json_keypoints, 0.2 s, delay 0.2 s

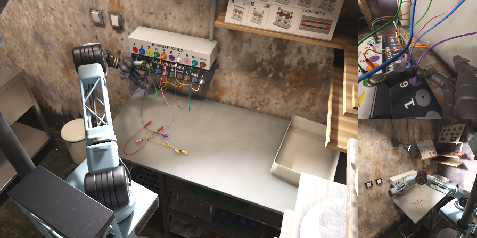R 794 370 238, 48 -79 -38, -7 40 -91, 0, tips 0 -15 158, 30 95 176, 0 8 159, -30 97 175. Base. Camera -249 -486 1239, 59 37 -72, 52 -85 -2
{"arm": {"points": [736.3, 464.7, 284.0, 794.9, 366.1, 247.3, 793.5, 374.0, 229.1], "thumb": [0.0, -14.5, 158.4], "index": [30.3, 95.1, 176.4], "middle": [0.0, 7.6, 159.3], "ring": [-30.3, 97.1, 175.2]}, "base": [0.0, 0.0, 0.000]}

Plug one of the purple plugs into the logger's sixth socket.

{"arm": {"points": [749.9, 468.3, 285.1, 809.6, 370.3, 248.4, 808.2, 378.3, 230.1], "thumb": [0.0, 4.8, 145.0], "index": [30.3, 94.3, 176.4], "middle": [0.0, -19.5, 139.2], "ring": [-30.3, 95.1, 176.4]}, "base": [-0.1, 0.0, 0.000]}
